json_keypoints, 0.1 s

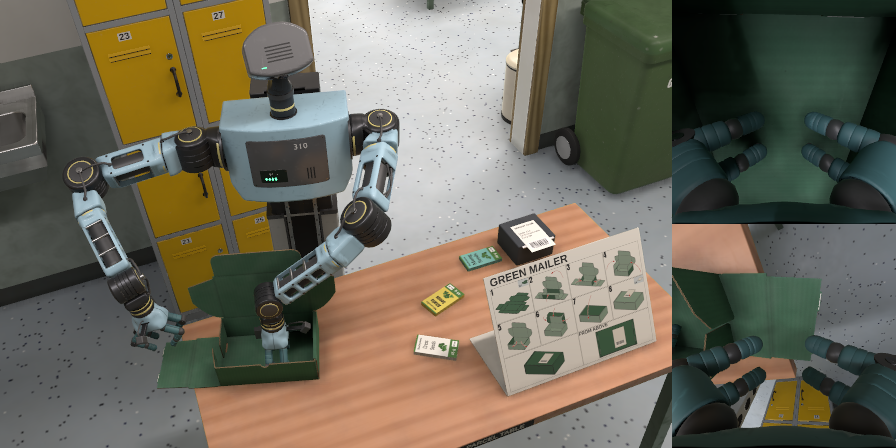R 388 -347 891, 0 20 -98, 0 -98 -20, 37, tips 19 -26 111, 19 26 111, -19 26 110, -19 -26 110. L 393 -73 797, 1 0 -100, 100 -1 1, 34, tips 19 26 111, 19 -25 110, -19 -25 110, -19 26 111. Base. Camera 1525 137 2223, -76 -2 -65, 4 100 -8
{"right": {"points": [387.9, -370.7, 1008.3, 387.8, -319.5, 896.2, 387.6, -375.0, 885.1], "thumb": [18.6, -26.4, 110.7], "index": [18.6, 26.4, 110.7], "middle": [-18.6, 26.2, 110.5], "ring": [-18.6, -26.2, 110.5]}, "left": {"points": [391.3, -73.0, 917.0, 419.7, -73.5, 797.3, 365.5, -72.8, 796.7], "thumb": [18.6, 25.6, 110.6], "index": [18.6, -24.9, 110.1], "middle": [-18.6, -24.9, 110.1], "ring": [-18.6, 25.9, 110.6]}, "base": [0.0, 0.0, 0.000]}

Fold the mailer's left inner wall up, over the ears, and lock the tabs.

{"right": {"points": [388.9, -403.8, 964.7, 389.7, -337.8, 860.6, 389.0, -391.3, 842.1], "thumb": [18.6, -26.8, 110.7], "index": [18.6, 26.7, 110.8], "middle": [-18.6, 26.5, 110.6], "ring": [-18.6, -26.6, 110.6]}, "left": {"points": [391.2, -72.3, 904.1, 424.3, -72.8, 784.3, 359.5, -72.1, 784.0], "thumb": [18.6, 30.6, 114.1], "index": [18.6, -32.3, 115.1], "middle": [-18.6, -31.3, 114.9], "ring": [-18.6, 28.7, 112.4]}}
